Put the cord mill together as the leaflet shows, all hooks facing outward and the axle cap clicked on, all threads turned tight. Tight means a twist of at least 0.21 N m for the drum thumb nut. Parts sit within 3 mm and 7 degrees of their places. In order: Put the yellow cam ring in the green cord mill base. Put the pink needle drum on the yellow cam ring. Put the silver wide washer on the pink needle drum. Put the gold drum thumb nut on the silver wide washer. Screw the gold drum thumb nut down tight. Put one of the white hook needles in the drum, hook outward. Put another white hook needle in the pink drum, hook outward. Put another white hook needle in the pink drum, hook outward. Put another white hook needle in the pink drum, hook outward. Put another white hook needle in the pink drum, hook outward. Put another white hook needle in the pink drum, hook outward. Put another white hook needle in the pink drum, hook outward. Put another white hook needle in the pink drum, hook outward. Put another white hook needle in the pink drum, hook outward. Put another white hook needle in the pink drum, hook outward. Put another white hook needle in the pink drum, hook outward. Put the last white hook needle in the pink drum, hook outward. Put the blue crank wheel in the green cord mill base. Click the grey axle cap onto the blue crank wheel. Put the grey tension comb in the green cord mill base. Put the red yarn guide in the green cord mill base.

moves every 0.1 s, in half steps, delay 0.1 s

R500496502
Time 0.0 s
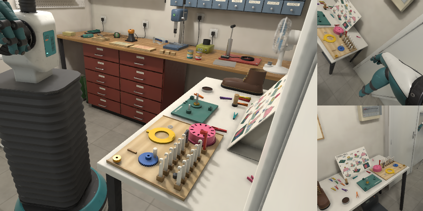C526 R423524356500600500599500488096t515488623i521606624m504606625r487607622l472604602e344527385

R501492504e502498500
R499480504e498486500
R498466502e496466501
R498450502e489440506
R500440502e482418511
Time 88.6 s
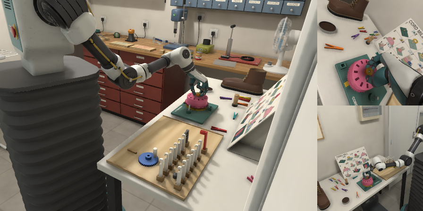C526 R555611512500600500600500504021t512532623i528567626m505569627r490542556l478542551e465574464

R497498496t502488501i497509499m501509499r500497503l500499503
Ri497507499m501504499r500499506l501497504
Rt502495501i496502500r500499504l501499506
Ri498499500r500500503l500500504
R497496505i499498500m500499500r500500502l500500503
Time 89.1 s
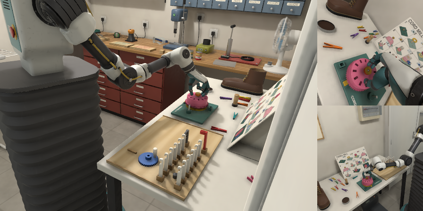C526 R555611511500600500600500503042t514520624i524577625m506576625r490540562l479539556e466574464

Rm500499500r500500502l500500502
R496496503r500500502
Rr500500502l501500502
Rr500500502
hold
R498496500500498500500
R498496500500488500500
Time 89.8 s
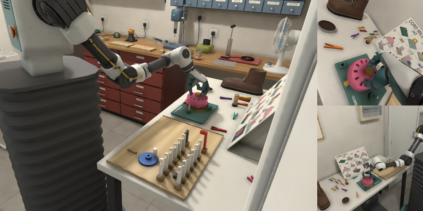C526 R555611512499600500600501503041t514519624i524575625m506575625r490540566l479539560e466574465

R500496500502472500500
R502498500502446500500
R504498499500424500500
R504496501500406500500
R504496501500398500500
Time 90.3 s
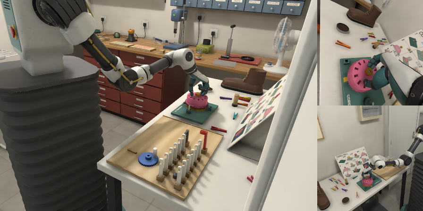C526 R556611512499600499590501543041t514519624i524575625m506575625r490540566l479539560e470576458

R503496504502400500500
R501496504502408500500
R499494504502430500500
R498494502502454500500t501506500i500495500m500494500
R496494501502476502500t501512500i500489500m500488500
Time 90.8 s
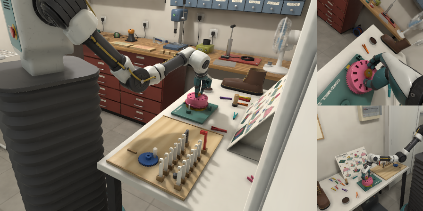C526 R557611513500600499537501593041t514519624i524575625m506575625r490540566l479539560e481571452

Ri500489500m500488500
R498496498t500502500i500498500m500500499
Rt500506498i499501500m500501499r500500499l500500499
Rt501517494i499497498m500496497r500500497l500500497
Rt503528489i498489496m499488495
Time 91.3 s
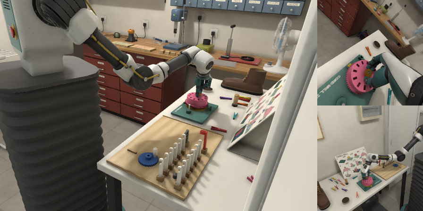C526 R557611513499600500531500595025t515526624i523567625m506567625r490540565l479539559e482570451

Rt503528489r500500497l501500497
R499494504500500498500t502529489i499488497m499488496r500500497l501501497
hold
R499496504r500500497l500500498
Ri498489496r500501497l500500498
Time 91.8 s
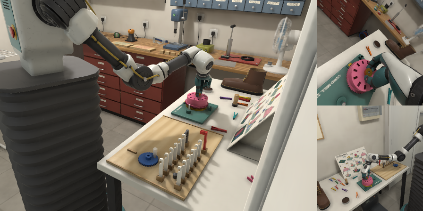C526 R556611512500600500531500595019t516529624i524563624m505563624r490540560l479540555e482570452

R499496504500502500500l500500498
R498496502500512500500
R498496502500526500500r499501498l500501498
R496496503500546500500
R496496501500562500500
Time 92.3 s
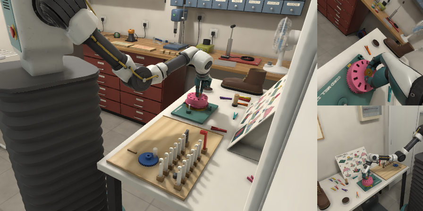C526 R556611513499600500542501591019t514529624i523563624m505563624r490541557l479540552e479573452

R496496501500572498500t505529488r500502499l500501499
R496496499500574498500
R498496498500576498500t510528489m501487494
R497494496500576500500t513527490
R494494499500576500500
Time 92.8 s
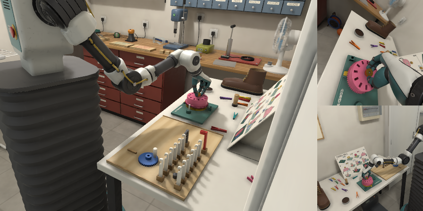C526 R556611512499600500586500551016t508532622i524563624m506563624r490543556l478542551e469576458

R492494499498572500500t515525490i498488496
R490494502498560498500
R490494502498542500500t518524490i497487496m498485493
R490494502500522500500t519523490i496485495m498487494
Rt518522491i497483494m499492496
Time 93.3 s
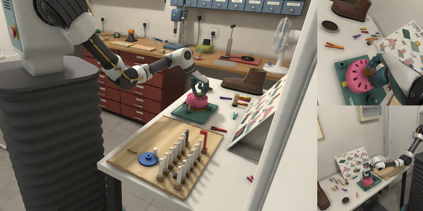C526 R556611511499600500600501505011t509536621i524565625m506558622r490543556l478542551e466574464

R492492512500502500500t516520491m500496498
Rt515519492i497481493m500503502
Rt516518492
Rt508509497i498490497m500501501
Rt500501500i501500500m500499499
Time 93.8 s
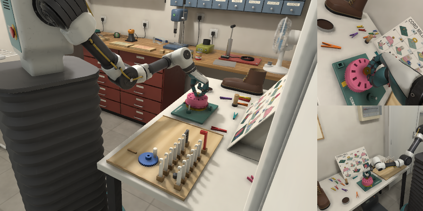C526 R556611511500600499600500503008t510537622i523566625m505554620r490543556l478542551e466574464

Rt500498500i501502500m500501499
R494492511t501496500i500504500m500504500
R494492511t503487501i500510500m501514502r500499502l500499501
Rt505483502i500511500m501519504r500497503l501497503
Rt505486502i500506500m502523505r500499505l501498505
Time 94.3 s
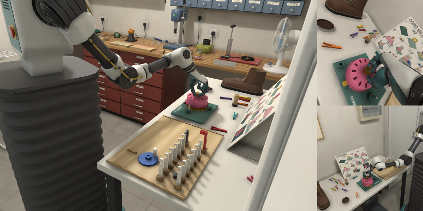C526 R555611511499600500600501503029t512525623i524577625m505563621r490542557l478540552e466574464

Rt503494501i500498500m502521504r500499503
R498498502500496500500t501499501m501505502r500501505l500500502
R500496498500484500500m500497500r500499505l500501503
R499496496500464500500m499494500r500499505
R500496498500438500500l500500503
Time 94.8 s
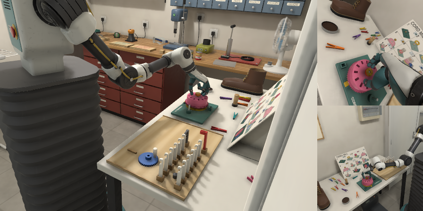C526 R556611513499600500599501514041t514519624i524575625m507576625r490540565l478540557e467575463

R500498500500418500500
R500498502500404500500
R502498502502398500500
R501496504502400500500
R501494504502414500500
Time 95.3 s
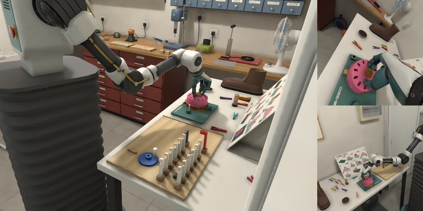C526 R556611513500600499560501580041t514519624i524575625m506575625r490540566l478539559e476575453

R498494502502436500500
R498494500502460502500t501509500i500491500m500491500
R496496501500482502500t501512500i500488500m500488500
Rt500512500i500488500m500488500
Rt500504498i499500499m500500499l501500500
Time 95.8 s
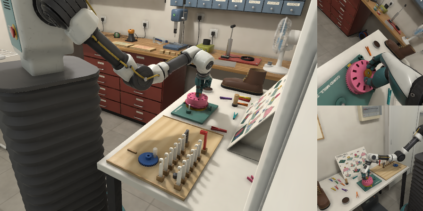C526 R557611513500600500531501595023t515526625i524564625m506564625r490540566l478539559e482570452

Rt501514495i499498498m500499497r500500497l501500498
Rt503525490i498492496m500493495
Rt503529489i498489497m500490496r500500497l501500497
Rt503529489i498487496m500489496r500500497
R499496504t503529489r500500497l501500498
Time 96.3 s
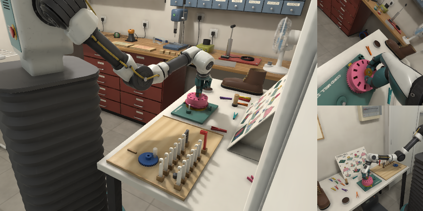C526 R556611512499600499531501595020t515529623i523564624m506563623r490540563l479539556e482570452

Rr500500497l500500498
R499496504500504500500r500500497l500500498
R496496503500514500500l500500498
R496496503500532500500r500501497l500501498
R496496503500552500500
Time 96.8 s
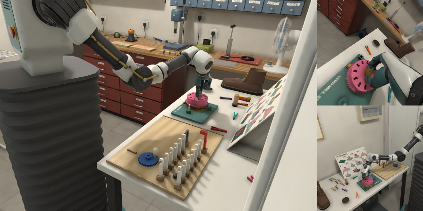C526 R556611513499600499540501592019t514529624i523563624m507563623r490540559l479540553e480572452

R496496501500566498500
R496496499500574498500m499489496r499501499l500501499
R496496499500576498500t509529489
R498496498500576500500t512528489m498486495r500501499l500501499
R497496496500576500500
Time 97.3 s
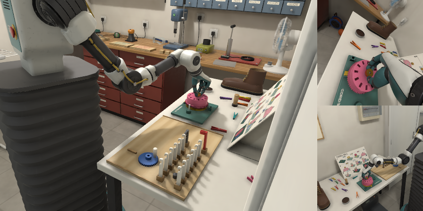C526 R556611513499600500585501553017t507532622i524562624m506565624r490541557l478541551e470576457

R495496497498574500500t516526490m499485494r500501499
R492494499498568498500
R491494504498552498500t516524490i497485495m500490495r499501499
R491494504500536500500
Rt516522491i497482494m500495498
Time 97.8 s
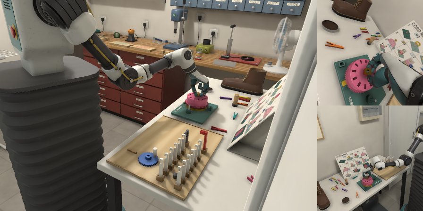C526 R556611511500600500600500505011t510536622i524566625m505558621r490542556l478542551e466574464

hold
R494494511500500500500i497480493m501499500r500501500
hold
Rt515519492i497481493
Rt511516494i497484495
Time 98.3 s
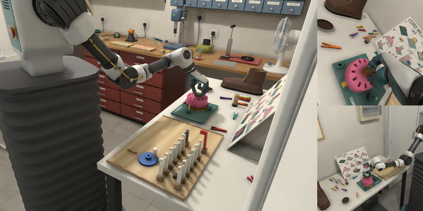C526 R556611511500600499600500503010t510536622i523566625m506556621r490543556l478542551e466574464

R492492514t506507498i499493498m500499500
Rt500499500i500501500m500501500
Rt500497500i500503500m500503500
R492492512t501496500i500504500m500505500
Rt503486501i500510500m500514502r500498503l501498502
Rt505483502i500511500m501517503r500499503l501497503
Rt504488502i500505500m502517503r500498506l500498505
